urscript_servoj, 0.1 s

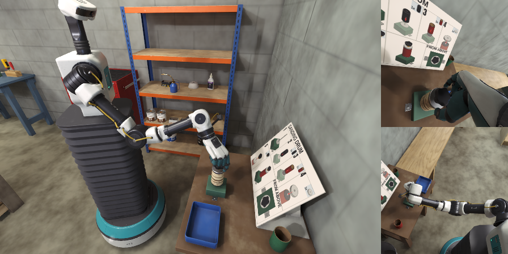R joints 36 18 76 -13 -89 49, 562 -449 164, 0 1 -100, 52 -85 -1, 36, tips 15 12 124, 15 82 126, 6 43 74, -9 40 66, -21 39 59. Torso joints 411. Base. Camera 355 -982 717, 13 83 -54, 99 -16 -1
servoj([0.6281, 0.3118, 1.3338, -0.2288, -1.5511, 0.8528])
rq_move(160)
set_thumb([0.015, 0.012, 0.124])
set_index([0.015, 0.082, 0.126])
set_middle([0.006, 0.043, 0.074])
set_ring([-0.009, 0.040, 0.066])
set_little([-0.021, 0.039, 0.059])
set_torso([0.411])
set_base([0.000, 0.000, 0.0000])

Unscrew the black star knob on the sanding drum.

servoj([0.7930, 0.2217, 1.0331, -0.4866, -1.6910, 1.2961])
set_base([0.000, 0.000, -0.0005])
